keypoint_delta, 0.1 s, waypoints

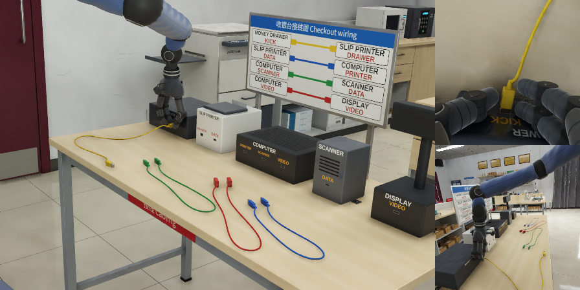R -152 568 2014, 0 99 11, -73 -7 68, 20, tips 0 -22 177, 15 21 178, -15 20 178. Base. Camera 1426, 1 31 95, 100 -4 0

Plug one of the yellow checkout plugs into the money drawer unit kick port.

R501500499495500505502500498t500500500i500499500m500501500 B500500500
